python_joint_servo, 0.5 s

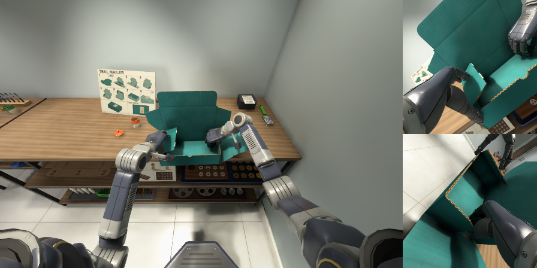R joints 12 50 -31 57 58 -81 -79, 598 -62 19, 22 2 -98, -1 100 2, 0, tips 17 45 123, 18 57 126, 3 53 124, -13 48 120, -27 54 109. L joints 44 16 -50 115 10 -67 5, 527 174 98, 37 -5 -93, -92 12 -37, 96, tips 14 13 123, 21 -104 125, 4 -103 125, -12 -103 121, -28 -102 103. Torso joints 531. Base. Head 0 45. Camera 112 1 595, 71 0 -70, 0 -100 0
right.servo_j([0.202, 0.866, -0.546, 1.002, 1.015, -1.409, -1.380])
right.gripper.move(0.000)
right.move_thumb(0.017, 0.045, 0.123)
right.move_index(0.018, 0.057, 0.126)
right.move_middle(0.003, 0.053, 0.124)
right.move_ring(-0.013, 0.048, 0.120)
right.move_little(-0.027, 0.054, 0.109)
left.servo_j([0.769, 0.284, -0.866, 2.015, 0.169, -1.161, 0.088])
left.gripper.move(0.096)
left.move_thumb(0.014, 0.013, 0.123)
left.move_index(0.021, -0.104, 0.125)
left.move_middle(0.004, -0.103, 0.125)
left.move_ring(-0.012, -0.103, 0.121)
left.move_little(-0.028, -0.102, 0.103)
torso.move(0.531)
base.move(0.000, 0.000, 0.000)
head.move(0.000, 0.779)

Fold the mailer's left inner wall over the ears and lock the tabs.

right.servo_j([0.202, 0.872, -0.549, 1.017, 1.005, -1.430, -1.360])
right.move_thumb(0.019, 0.074, 0.107)
right.move_index(0.020, 0.038, 0.117)
right.move_middle(0.004, 0.047, 0.121)
right.move_ring(-0.012, 0.047, 0.120)
right.move_little(-0.027, 0.053, 0.109)
left.servo_j([0.690, 0.498, -0.857, 1.886, 0.364, -1.371, 0.097])
left.gripper.move(0.082)
left.move_thumb(0.015, 0.001, 0.126)
left.move_index(0.020, -0.094, 0.126)
left.move_middle(0.004, -0.098, 0.125)
left.move_ring(-0.012, -0.094, 0.121)
left.move_little(-0.028, -0.095, 0.107)
